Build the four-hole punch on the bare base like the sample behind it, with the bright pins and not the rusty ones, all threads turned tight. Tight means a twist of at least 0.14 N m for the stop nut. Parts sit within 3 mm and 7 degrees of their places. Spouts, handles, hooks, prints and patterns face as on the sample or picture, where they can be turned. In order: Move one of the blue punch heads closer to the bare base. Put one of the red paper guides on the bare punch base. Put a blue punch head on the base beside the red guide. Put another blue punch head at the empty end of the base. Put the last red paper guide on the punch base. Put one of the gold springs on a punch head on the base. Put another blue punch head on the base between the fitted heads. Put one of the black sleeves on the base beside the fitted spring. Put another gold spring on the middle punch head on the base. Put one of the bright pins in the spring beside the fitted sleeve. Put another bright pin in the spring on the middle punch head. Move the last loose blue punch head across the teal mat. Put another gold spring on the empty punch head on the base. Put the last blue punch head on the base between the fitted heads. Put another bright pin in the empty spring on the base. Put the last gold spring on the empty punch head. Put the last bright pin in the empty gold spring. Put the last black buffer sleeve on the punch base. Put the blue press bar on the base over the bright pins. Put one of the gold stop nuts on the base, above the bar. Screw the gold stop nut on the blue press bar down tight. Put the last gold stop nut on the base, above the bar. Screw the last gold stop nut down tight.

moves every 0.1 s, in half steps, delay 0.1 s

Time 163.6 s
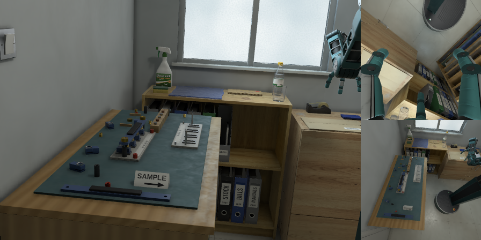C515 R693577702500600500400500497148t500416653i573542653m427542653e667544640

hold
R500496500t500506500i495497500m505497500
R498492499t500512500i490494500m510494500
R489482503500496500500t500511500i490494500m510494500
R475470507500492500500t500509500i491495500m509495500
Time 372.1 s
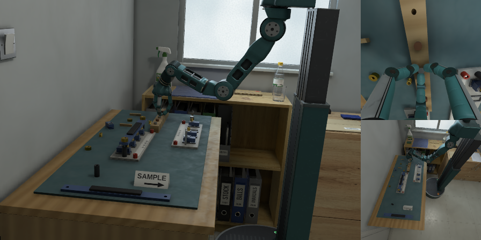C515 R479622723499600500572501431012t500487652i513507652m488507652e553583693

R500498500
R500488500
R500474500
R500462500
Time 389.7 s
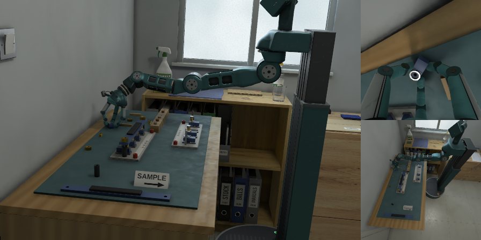C515 R422628689477596487584527548032t500474653i519511651m478513652e515576694

R517454466500496500500i499498499m503497498
R530452444498494499500t500507498i498498499m503496499
R542454427498492499500i497497498m504496498
R548458414501490498500t500507497i497497498m504496498
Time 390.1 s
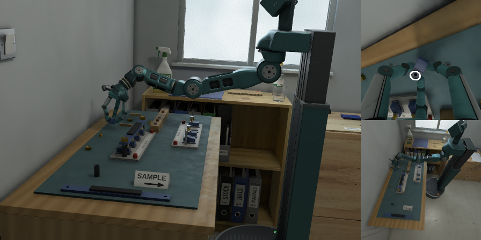C515 R426618681477596485582527550031t500475653i519511652m479512652e518587688

R551460411501488498500i497497498m504496498
R552460409501488498500i498497499m503496498
R552464409501488498500i498497499m503496499
R552464409498488499500i498497499m503496499
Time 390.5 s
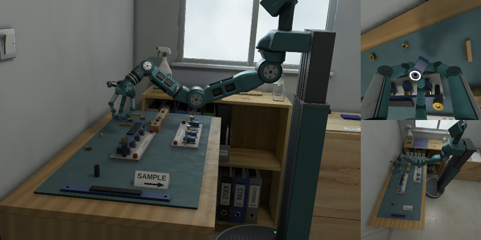C515 R437610662479596484578526557031t500475652i519511651m479512651e520593679

R553470410498486499500i498497499m502496499
R556476409501486498500i498497499m502496499
R557484407501486498500i498496499m502495498
R557492407500484500500i498496499m502495498
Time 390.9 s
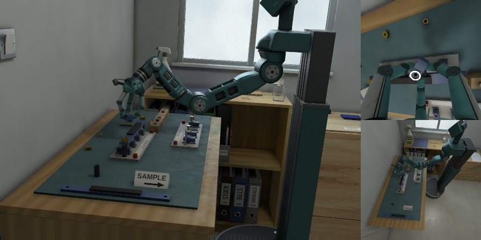C515 R449604642481597482572526564031t500475652i519511652m479512652e523597668

R559498407500484500500i499496499m502495498
R559500407501484498500i499496499m502495499
R559504407501484498500i499496499m502495499
R560510408498484499500i499496499m502495499
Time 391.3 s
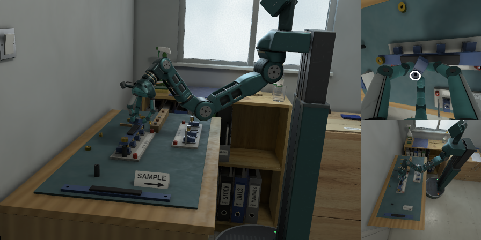C515 R461604622483597481564526572031t500475652i519511652m479512652e527600657

R560514410498484499500i499496499m502495498
R559518412500484500500i499496499m502495498
R559522412500484500500i499496499m502495498
R559522412497484501500i499496499m502495499
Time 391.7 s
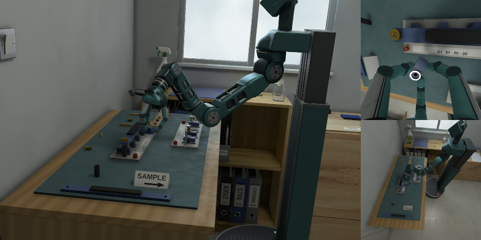C515 R474607602486597479555526579031t500475652i519511652m479512651e534605647

R561522412497484501500i499496499m502495499
R561522412500484500500i499496499m502495499
R563522413500484500500i499496499m502495498
R563522413497484501500i499496499m502495498
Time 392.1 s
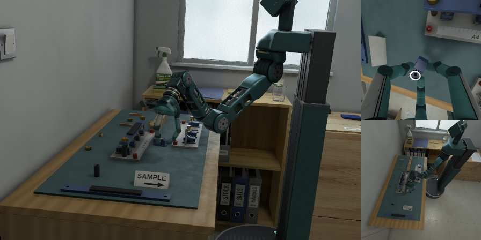C515 R487613583488597477545526585031t500475652i519511652m479512652e542607638

R562522415497484501500i499496499m502495498
R562522415499484502500i499496499m502495499
R562522417499486502500i499496499m501495499
R561524419498486499500i499496499m501495499
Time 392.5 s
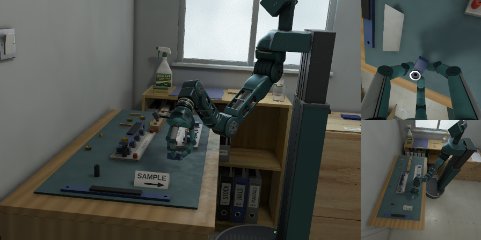C515 R501618564490596475534527590031t500475652i519511652m479512651e550608630

R550526434498488499500i499496499m502495499
R536524453497492501500i499496499m502495499
R521520473i499496499m502495499
R510512488498498499500i500496499m502495498
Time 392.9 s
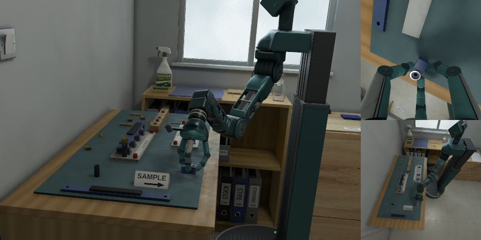C515 R511623551491596474528528592031t500475652i519511652m479512652e555609626

Ri500496499m502495498
Rt500508497i499496499m502495498
Ri499496499m501495499
Ri499496499m501495499
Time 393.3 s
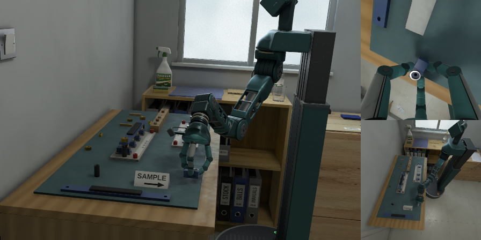C515 R511625550492596473527528592031t500475652i519511652m479512651e555609626

Ri499496499m501495499
Ri499496499m502495499
Ri499496499m502495499
Ri499496499m502495499
R500500500504500501500i499496499m502495498
R501502498520500498500i499496499m502495498
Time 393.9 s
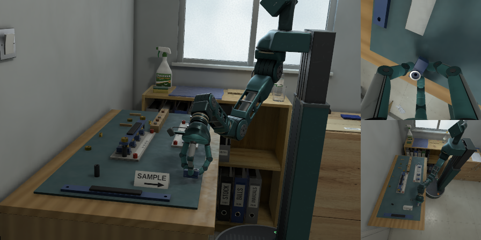C515 R511625550492596474527527592031t500475652i519511652m479512652e555609626

R501506496533500496500i499496499m502495498
R503508497528500496500i499496499m501495499
R503512499i499496499m501496499
R499510502504500501500i499496499m501495499
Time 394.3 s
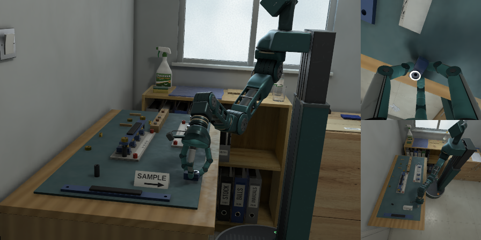C515 R511627550494599492528510596031t500475652i519511652m479512651e554601620

R499508502i499496499m502495499
R502504501500500500500i499496499m502495499
Ri499496499m502495499
Ri499496499m502495498
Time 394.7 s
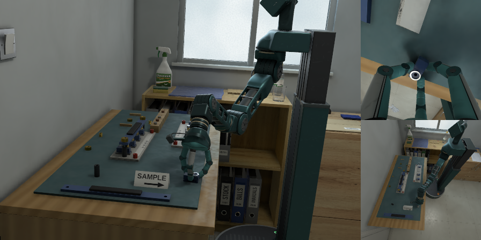C515 R512628550494600492528509596031t500475652i519511652m479512652e555601620

Ri499496499m502495498
Ri499496499m502495498
Ri499496499m502495499
Rt500506498i499497499m501497499
Rt500502500i500499500m500499500
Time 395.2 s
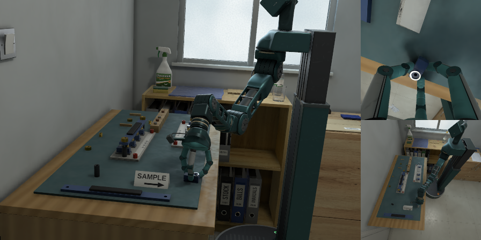C515 R512628550494600492528509596031t500475652i519511652m479512652e555601620

R500498500t500499500i501500500m499500500
R500496500t500499500i501501500
R500496500t500498499i502501500m498501500
R500492500i503502500m498501500
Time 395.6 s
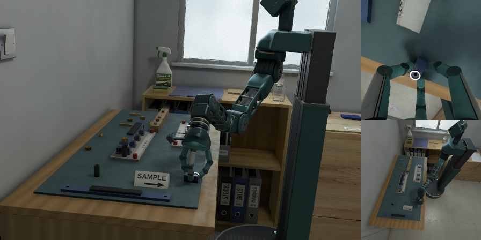C515 R512628550494600492528509596034t500473653i520512652m478512652e555601620

R499486502t500495500i507504500m495503500
R496472507t500495500i507504500m494503500
R489456513500502500500
R475448532501508498500i503502501m497502501
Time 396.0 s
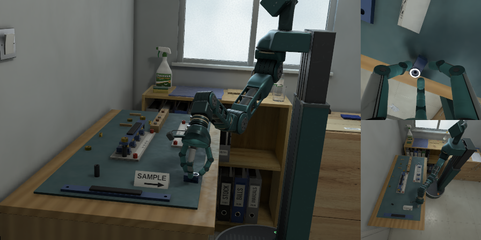C515 R511623551494599492528509596046t500468652i526515652m473515652e553599619

R460450553501512496500
R446456571501516496500
R438462583501518498500
R436468589503518497500
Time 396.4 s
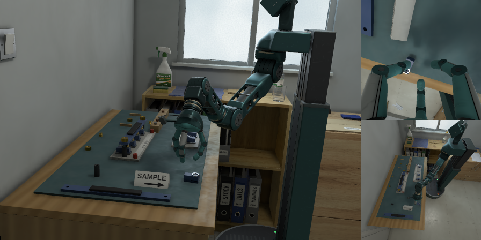C515 R502613563495600493537508592050t500467652i529516653m471517653e546597624

R436470589503520497500
R436472591503520497500
R436472591503520499500
R436474591503520499500
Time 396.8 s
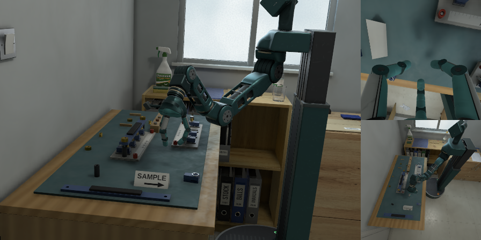C515 R488607583496600495550506586050t500467652i529517653m471517653e536594632

R438478592503520497500
R437482593503522497500
R437484593503522497500
R437486593503522499500
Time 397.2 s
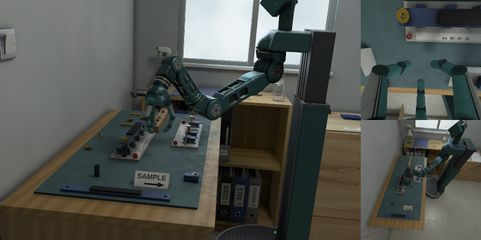C515 R476603600498600497562504579050t500467652i529517653m471517653e530592640

R439486594503520499500
R441492595503520499500
R441492595503520499500
R446496584503518499500
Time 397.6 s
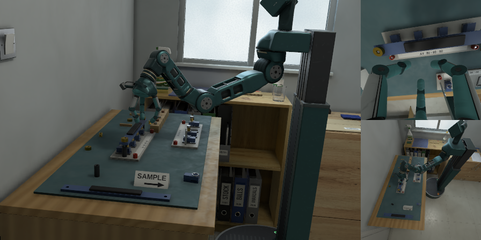C515 R462600623499600499575502567050t500467652i529517653m471517653e521586653

R457498570503514499500
R471500545502510501500
R486498523
R496498507500502500500
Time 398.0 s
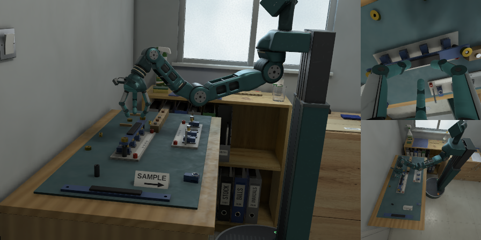C515 R454600636500600500580500559050t500467652i529517653m471517653e518583659

hold
hold
B499500501
B495500508
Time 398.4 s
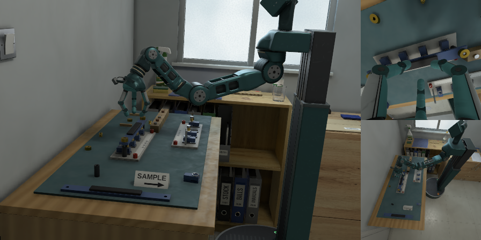C515 R453599637500600500581500559050t500467652i529517653m471517653e518582659

B486500521
R503498497 B476499536
B467499549
R508494494 B460498559
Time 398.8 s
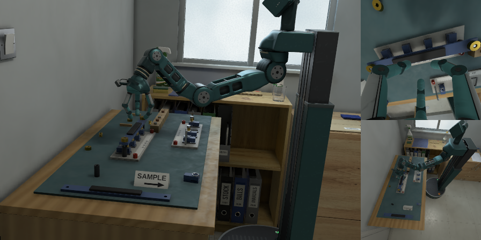C515 R463600624501600500576500565050t500467652i529517653m471517653e529582649

B455497567
B452497572
R502500501 B451497572
B452497570
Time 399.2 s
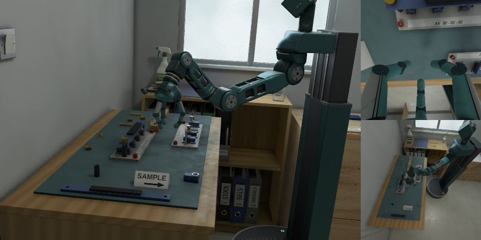C515 R497600593500600500561500579050t500467652i529517653m471517653e557582631

B455497566
B462498557
B469498546
R493502502 B478499533
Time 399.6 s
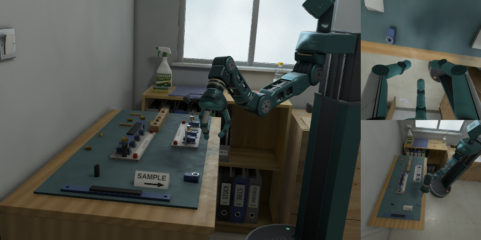C515 R531599573500600500547500588050t500467652i529517653m471517653e578582622

R493502502 B487499518
R493502502 B498499508
R493502502 B510500512
R494504500500500500500 B522500527
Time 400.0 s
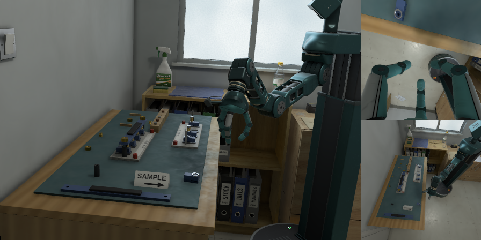C515 R543599567500600500541500591050t500467652i529517653m471517653e587582618

R497504495 B533501545
B541502558
B549503567
R501502496 B554503572
